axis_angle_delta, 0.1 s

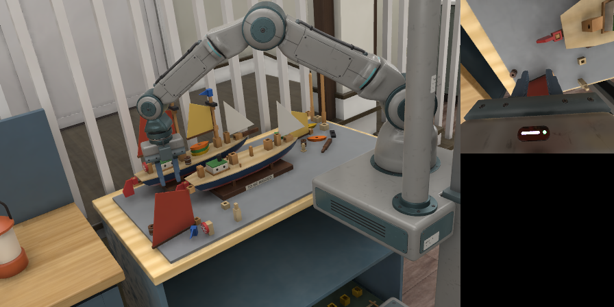R 481 462 139, -1 -1 -100, -27 -96 1, 33. Base. Camera -566 868 703, 78 -46 -42, -55 -82 -13

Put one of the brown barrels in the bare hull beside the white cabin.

position: -1.1 4.8 -2.6; rotation: 0.93 -0.36 0.09 0.3
base: 0.0 0.0 0.0
